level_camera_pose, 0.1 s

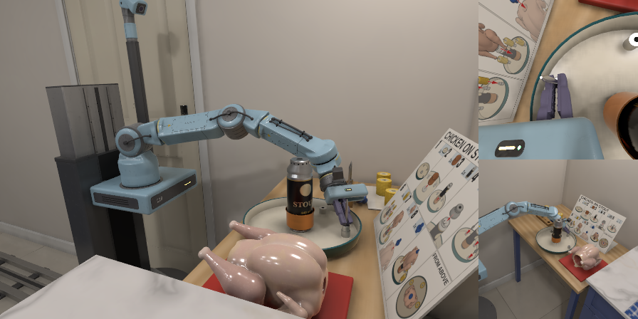R 246 351 673, 8 66 -74, -99 0 -11, 5. Base. Camera 401, -1 26 97, 100 5 0
R561588418508566426401500489005 B500500500

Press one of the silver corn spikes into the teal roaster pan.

R562594418508568427401500489000
